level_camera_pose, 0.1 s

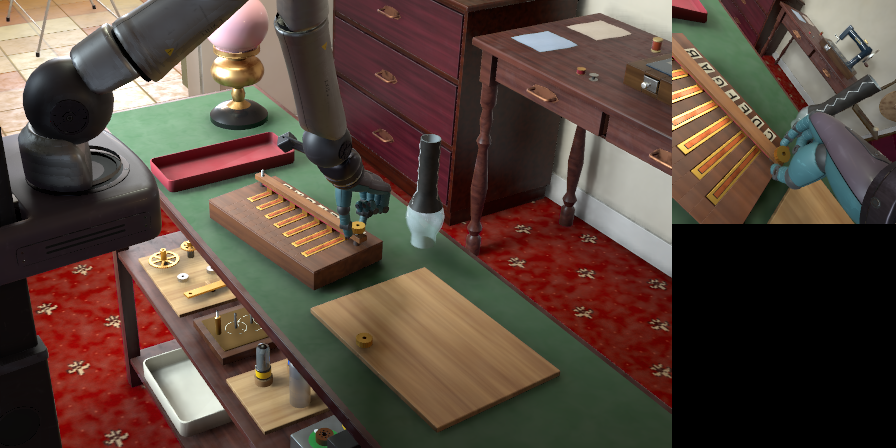R 50 856 1445, 0 100 0, 57 0 82, 17, tips 15 24 125, 15 69 125, 6 43 74, -10 40 66, -21 39 59. Base. Camera 940, 1 51 86, 100 -2 0
R513714611500600500557500582017t500500500i500500500m500500500r500500500l500500500 B500500500

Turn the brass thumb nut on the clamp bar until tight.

R517714607500600500557500582017t501500500i500499500
